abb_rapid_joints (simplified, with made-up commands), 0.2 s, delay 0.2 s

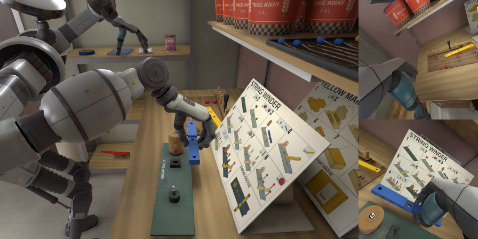R joints -34 74 75 121 64 -74 43, 533 -629 1024, 1 0 -100, 90 -44 1, 24, tips 21 35 153, 30 78 155, 6 80 154. L joints 147 38 -82 135 86 -97 96, 509 15 1203, 0 0 -100, -100 0 0, 119, tips 21 14 152, 30 -130 154, 6 -130 154. Torso joints 403. Camera 270 -1134 1406, 35 81 -47, 91 -41 -2
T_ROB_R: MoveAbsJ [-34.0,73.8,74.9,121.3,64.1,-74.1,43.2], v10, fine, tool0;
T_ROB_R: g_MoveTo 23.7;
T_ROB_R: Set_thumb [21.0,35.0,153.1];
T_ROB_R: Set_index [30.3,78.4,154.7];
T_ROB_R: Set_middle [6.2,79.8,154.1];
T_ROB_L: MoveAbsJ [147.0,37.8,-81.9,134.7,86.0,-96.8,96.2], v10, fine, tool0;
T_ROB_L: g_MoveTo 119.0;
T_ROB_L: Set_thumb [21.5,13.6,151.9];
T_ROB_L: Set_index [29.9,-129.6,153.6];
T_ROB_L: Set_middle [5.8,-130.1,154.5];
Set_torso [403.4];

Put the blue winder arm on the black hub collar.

T_ROB_R: MoveAbsJ [-34.0,63.8,78.2,117.8,67.3,-73.0,29.3], v300, fine, tool0;
T_ROB_R: g_MoveTo 9.1;
T_ROB_R: Set_thumb [27.0,70.0,140.1];
T_ROB_R: Set_index [29.3,54.5,145.6];
T_ROB_R: Set_middle [6.5,68.7,149.5];
T_ROB_L: MoveAbsJ [147.2,37.8,-81.9,134.6,86.1,-96.9,96.1], v10, fine, tool0;
Set_torso [402.5];
